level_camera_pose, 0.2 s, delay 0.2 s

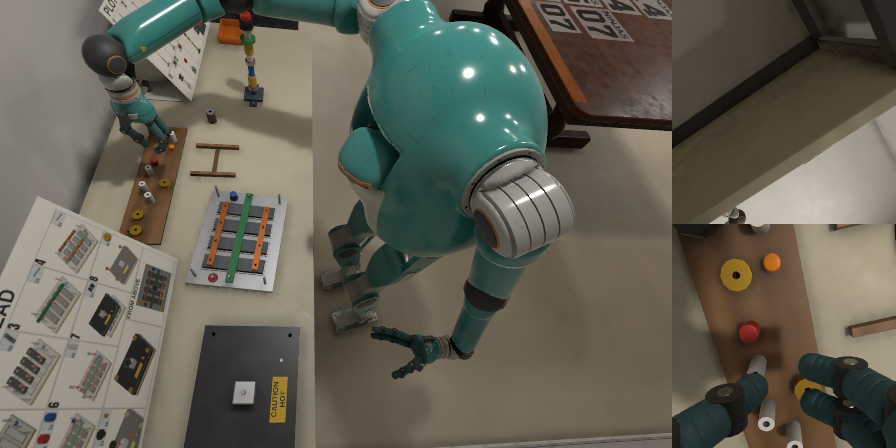R -375 675 580, 1 100 0, 99 -1 -13, 17, tips 0 -18 145, 12 16 146, -12 17 146. L 246 934 147, -98 -14 -11, 17 -58 -79, 126, tips 0 75 145, 12 -74 147, -12 -74 147. Base. Camera 1544, 10 86 49, 99 -12 0
R406669395501600500599499487017t500500500i500500500m500500500 L562733287402486489517442421126t500500500i500500500m500500500 B500500500

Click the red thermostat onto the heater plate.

R399678399500600501596501471017i500499500 L562734287
